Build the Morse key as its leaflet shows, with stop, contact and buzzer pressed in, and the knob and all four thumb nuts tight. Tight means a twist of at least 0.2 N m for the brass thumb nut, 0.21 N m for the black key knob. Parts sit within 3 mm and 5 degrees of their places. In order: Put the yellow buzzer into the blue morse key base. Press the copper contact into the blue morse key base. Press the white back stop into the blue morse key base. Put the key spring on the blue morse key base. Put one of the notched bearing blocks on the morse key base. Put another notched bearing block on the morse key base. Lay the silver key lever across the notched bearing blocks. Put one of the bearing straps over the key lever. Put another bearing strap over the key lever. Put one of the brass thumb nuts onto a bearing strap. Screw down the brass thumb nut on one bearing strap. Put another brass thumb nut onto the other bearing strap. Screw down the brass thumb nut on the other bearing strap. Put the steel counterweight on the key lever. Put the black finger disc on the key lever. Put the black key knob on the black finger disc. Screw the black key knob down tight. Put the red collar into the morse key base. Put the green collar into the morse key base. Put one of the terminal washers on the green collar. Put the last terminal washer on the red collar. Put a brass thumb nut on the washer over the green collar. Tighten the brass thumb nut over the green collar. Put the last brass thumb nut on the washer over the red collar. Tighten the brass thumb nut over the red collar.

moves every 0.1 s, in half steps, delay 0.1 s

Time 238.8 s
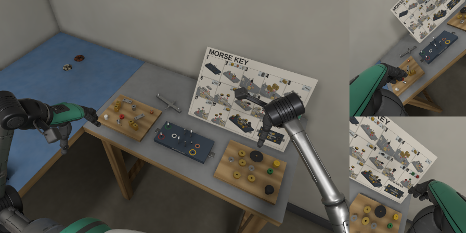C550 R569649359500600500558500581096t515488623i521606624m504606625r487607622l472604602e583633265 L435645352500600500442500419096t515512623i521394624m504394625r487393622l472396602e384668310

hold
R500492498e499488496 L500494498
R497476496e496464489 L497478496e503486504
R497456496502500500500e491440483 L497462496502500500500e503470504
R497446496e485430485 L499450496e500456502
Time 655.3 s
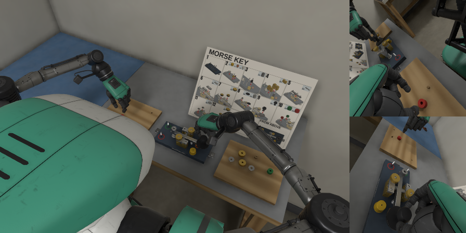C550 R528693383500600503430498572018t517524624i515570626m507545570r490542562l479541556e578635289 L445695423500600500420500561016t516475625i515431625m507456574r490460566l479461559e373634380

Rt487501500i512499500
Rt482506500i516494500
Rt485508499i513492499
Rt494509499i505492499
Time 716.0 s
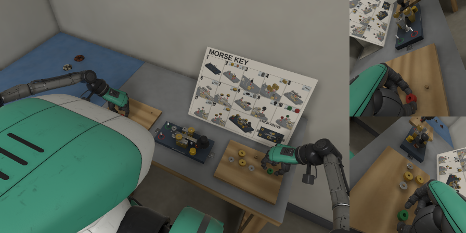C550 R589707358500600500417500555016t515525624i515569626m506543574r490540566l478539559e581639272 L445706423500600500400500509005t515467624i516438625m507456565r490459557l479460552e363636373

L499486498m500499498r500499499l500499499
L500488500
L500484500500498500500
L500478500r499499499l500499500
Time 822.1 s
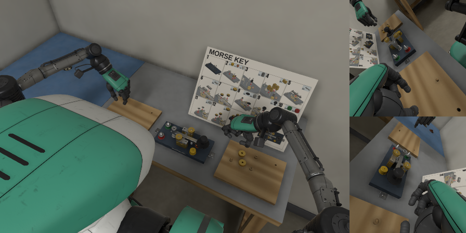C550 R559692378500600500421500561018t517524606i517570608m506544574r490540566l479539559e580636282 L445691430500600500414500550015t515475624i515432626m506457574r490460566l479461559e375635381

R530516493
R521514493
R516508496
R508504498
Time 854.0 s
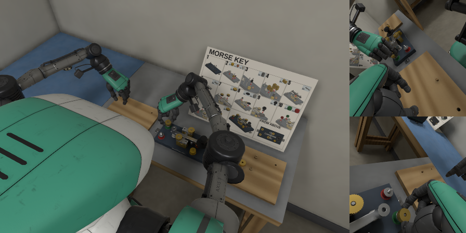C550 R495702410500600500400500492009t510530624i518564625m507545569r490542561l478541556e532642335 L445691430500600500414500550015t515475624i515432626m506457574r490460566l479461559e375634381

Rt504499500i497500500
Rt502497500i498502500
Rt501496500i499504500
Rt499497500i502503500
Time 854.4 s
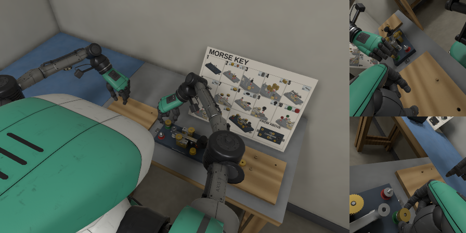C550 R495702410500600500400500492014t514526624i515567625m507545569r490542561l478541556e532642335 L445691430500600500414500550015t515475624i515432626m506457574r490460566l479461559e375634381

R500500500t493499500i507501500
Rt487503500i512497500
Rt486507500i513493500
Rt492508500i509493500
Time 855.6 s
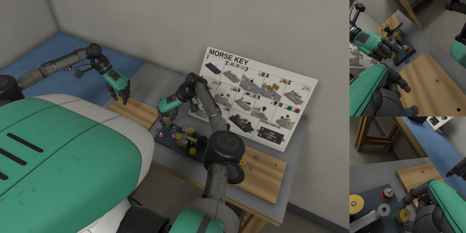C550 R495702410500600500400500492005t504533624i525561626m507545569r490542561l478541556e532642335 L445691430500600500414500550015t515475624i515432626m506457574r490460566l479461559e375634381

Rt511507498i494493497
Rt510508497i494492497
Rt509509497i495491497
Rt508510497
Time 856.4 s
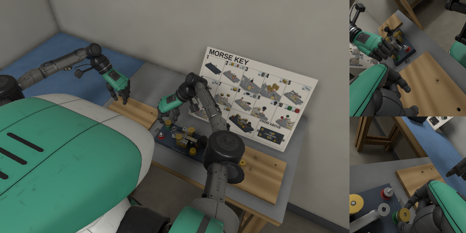C550 R495702410500600500400500492015t515526624i515568625m507545569r490542561l478541556e532642335 L445691430500600500414500550015t515475624i515432626m506457574r490460566l479461559e375634381

Rt489502500i510499500
Rt485506500i513495500
Rt488507500i511493500
Rt496508499i505492499
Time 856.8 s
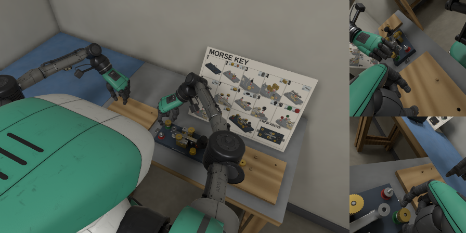C550 R495702410500600500400500492009t500530624i530564626m507545569r490542561l478541556e532642335 L445691430500600500414500550015t515475624i515432626m506457574r490460566l479461559e375634381

Rt504509499i498491498
Rt508510499i494490497
Rt508506500
Rt508505500i495494498
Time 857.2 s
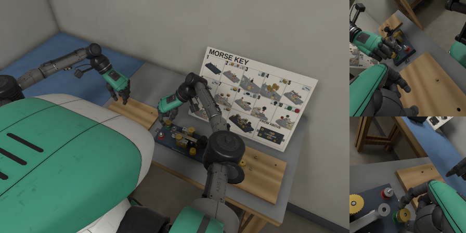C550 R495702410500600500400500492001t502535624i528559625m507545569r490542561l478541556e532642335 L445691430500600500414500550015t515475624i515432626m506457574r490460566l479461559e375634381

Rt509505499i495494498
Rt509505499i494494498
Rt510506498i494494497
Rt511506498i494493497
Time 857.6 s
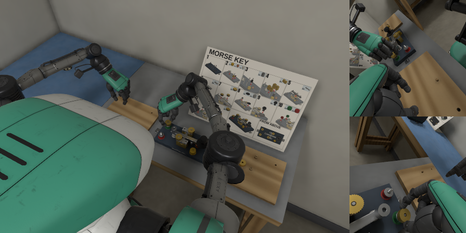C550 R495702410500600500400500492006t505532624i524562626m507545569r490542561l478541556e532642335 L445691430500600500414500550015t515475624i515432626m506457574r490460566l479461559e375634381

Rt511508497i495493497
Rt510509497i495492497
Rt508510497i496491497
Rt504500500i497500500
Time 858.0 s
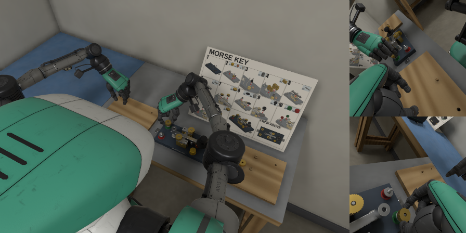C550 R495702410500600500400500492010t513529624i516564625m507545569r490542561l478541556e532642335 L445691430500600500414500550015t515475624i515432626m506457574r490460566l479461559e375634381

Rt502497500i499503500
Rt502496500i500504500
Rt498497500i502503500
Rt491500500i508500500
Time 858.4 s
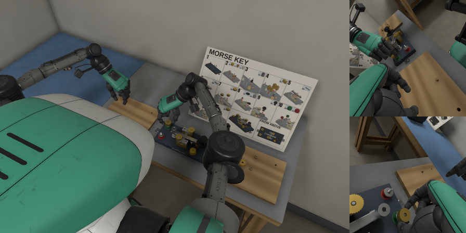C550 R495702410500600500400500492016t515525624i516568625m507545569r490542561l478541556e532642335 L445691430500600500414500550015t515475624i515432626m506457574r490460566l479461559e375634381

Rt486504500i513496500
Rt486507500i513493500
Rt493508499i507493499
Rt501509499i500492499
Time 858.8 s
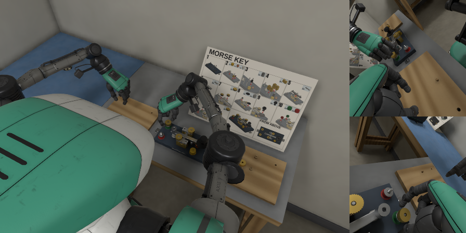C550 R495702410500600500400500492007t499531624i531562625m507545569r490542561l478541556e532642335 L445691430500600500414500550015t515475624i515432626m506457574r490460566l479461559e375634381

Rt507510499i495490498
Rt508510499i494490498
Rt508505500i495493498
Rt508505499i495494497
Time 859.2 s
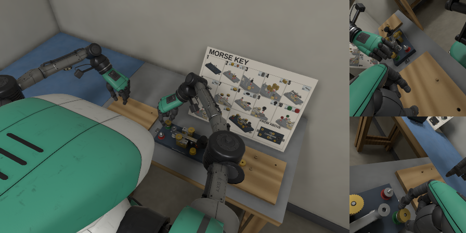C550 R495702410500600500400500492001t502535624i528559626m507545569r490542561l478541556e532642335 L445691430500600500414500550015t515475624i515432626m506457574r490460566l479461559e375634381

Rt509505499i495494497
Rt510505498i494494497
R500500500t511506498i494494497
Rt511507498i494493497
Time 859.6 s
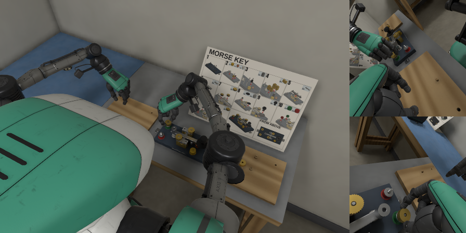C550 R495702410500600500400500492007t506531624i523563625m507545569r490542561l478541556e532642335 L445691430500600500414500550015t515475624i515432626m506457574r490460566l479461559e375634381

Rt510508497i495492497
Rt509509497i496491497
hold
Rt503499500i498502500
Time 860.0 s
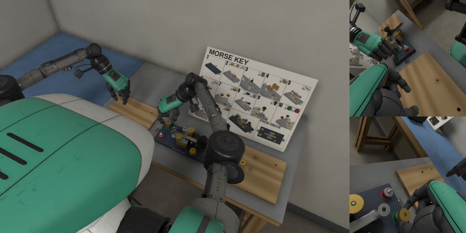C550 R495702410500600500400500492010t514529624i516564625m507545569r490542561l478541556e532642335 L445691430500600500414500550015t515475624i515432626m506457574r490460566l479461559e375634381

Rt501496500i499505500
Rt500496500i501504500
Rt494498500i506502500
Rt488502500i511498500
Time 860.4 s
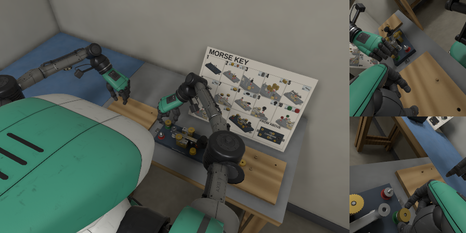C550 R495702410500600500400500492016t513525624i518568625m507545569r490542561l478541556e532642335 L445691430500600500414500550015t515475624i515432626m506457574r490460566l479461559e375634381

Rt486507500i514494500
Rt490508500i510493500
Rt498509499i503492499
Rt505510499i496491498
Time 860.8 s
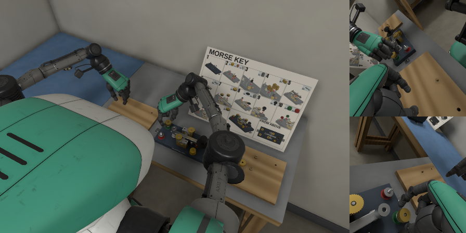C550 R495702410500600500400500492005t499533624i531561625m507545569r490542561l478541556e532642335 L445691430500600500414500550015t515475624i515432626m506457574r490460566l479461559e375634381

Rt508510499i494490498
Rt508506500i495493498
Rt508505500
Rt509505499i495494497
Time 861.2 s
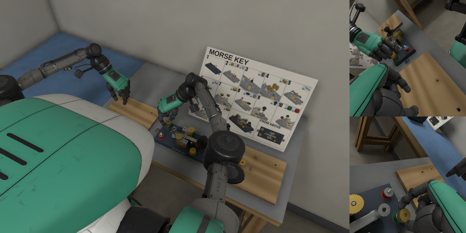C550 R495702410500600500400500492002t502535624i528559625m507545569r490542561l478541556e532642335 L445691430500600500414500550015t515475624i515432626m506457574r490460566l479461559e375634381

Rt510505498i494494497
Rt510505498i493494497
Rt511506498i494493498
Rt510508498i494492498
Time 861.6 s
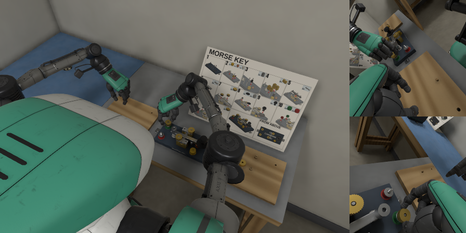C550 R495702410500600500400500492008t508531624i521563625m507545569r490542561l478541556e532642335 L445691430500600500414500550015t515475624i515432626m506457574r490460566l479461559e375634381

Rt509509497
Rt508510497i497491497
Rt503499499i497501499
Rt502496500i499504500
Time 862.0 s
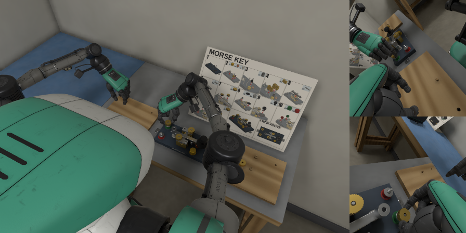C550 R495702410500600500400500492011t514528624i515565625m507545569r490542561l478541556e532642335 L445691430500600500414500550015t515475624i515432626m506457574r490460566l479461559e375634381

Rt501496500i500505500
Rt497498500i504503500
Rt490501500i509499500
Rt486505500i513495500
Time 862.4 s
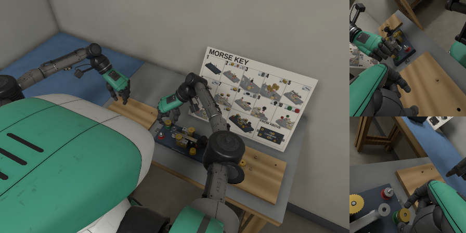C550 R495702410500600500400500492016t510525624i520569625m507545569r490542561l478541556e532642335 L445691430500600500414500550015t515475624i515432626m506457574r490460566l479461559e375634381

Rt487507500i512493500
Rt494508499i506493499
Rt502509499i499491498
Rt507510499i494490497
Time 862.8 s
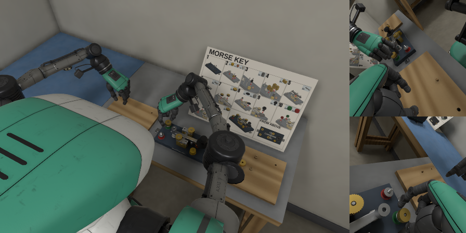C550 R495702410500600500400500492002t500534623i530559625m507545569r490542561l478541556e532642335 L445691430500600500414500550015t515475624i515432626m506457574r490460566l479461559e375634381

Rt509507500i494492498
Rt508505500
R500500500t509505499i496494498
Rt509505499i495494498
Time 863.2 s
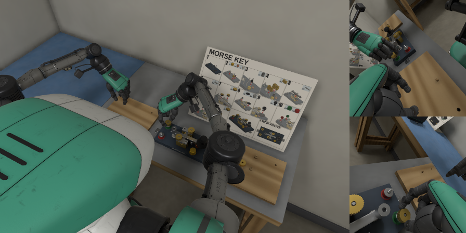C550 R495702410500600500400500492003t503534624i527560625m507545569r490542561l478541556e532642335 L445691430500600500414500550015t515475624i515432626m506457574r490460566l479461559e375634381

Rt510506498i494494497
Rt510506498i493493497
Rt510507498i494493497
Rt510508497i495492497
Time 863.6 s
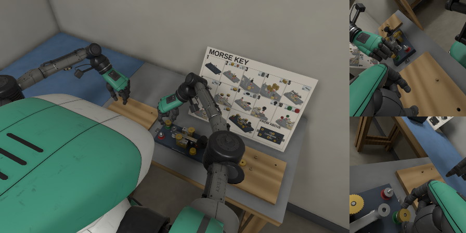C550 R495702410500600500400500492009t509530624i520563625m507545569r490542561l478541556e532642335 L445691430500600500414500550015t515475624i515432626m506457574r490460566l479461559e375634381

Rt509510497i497491497
Rt504500500i497501500
Rt502498500i498503500
Rt501496500i499505500
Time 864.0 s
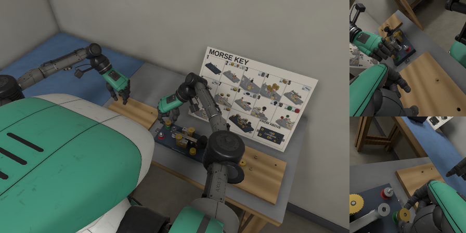C550 R495702410500600500400500492012t514528624i515566625m507545569r490542561l478541556e532642335 L445691430500600500414500550015t515475624i515432626m506457574r490460566l479461559e375634381

Rt499497500i502503500
Rt493499500i507501500
Rt487503500i512497500
Rt486507500i513493500
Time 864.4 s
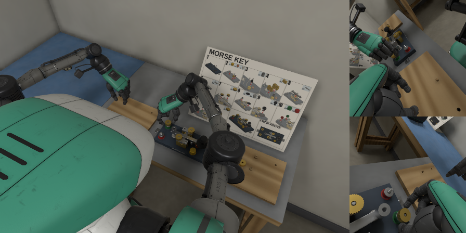C550 R495702410500600500400500492015t507526624i522568625m507545569r490542561l478541556e532642335 L445691430500600500414500550015t515475624i515432626m506457574r490460566l479461559e375634381

Rt491508500i508492500
Rt499509499i501492499
Rt506510499i496491498
Rt509510498i495490497
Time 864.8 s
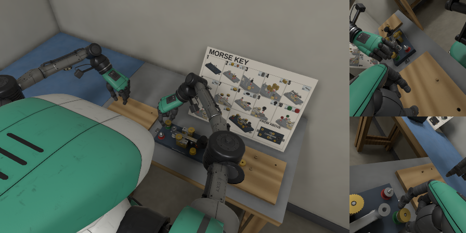C550 R495702410500600500400500492001t500536624i529559625m507545569r490542561l478541556e532642335 L445691430500600500414500550015t515475624i515432626m506457574r490460566l479461559e375634381

Rt509505500i496493498
Ri495493498
Rt509504499i494494497
Rt510505499i494494497
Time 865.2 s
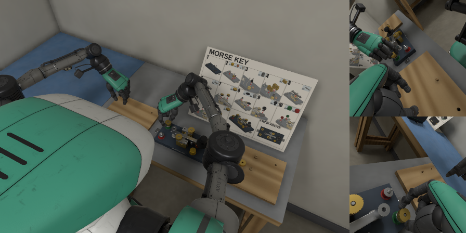C550 R495702410500600500400500492003t502534624i526560626m507545569r490542561l478541556e532642335 L445691430500600500414500550015t515475624i515432626m506457574r490460566l479461559e375634381

Rt511505498i494493497
Rt511506498i494493497
Rt511507497i494492497
Rt510509497
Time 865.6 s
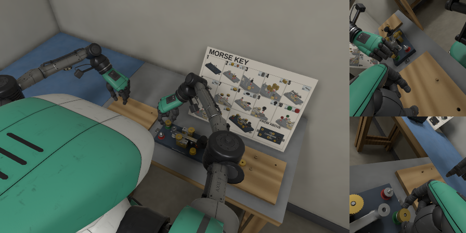C550 R495702410500600500400500492009t510530624i519564625m507545569r490542561l478541556e532642335 L445691430500600500414500550015t515475624i515432626m506457574r490460566l479461559e375634381

Ri498491497
Rt503499500i498501500
Rt502496500i499504500
Rt500496500i500504500
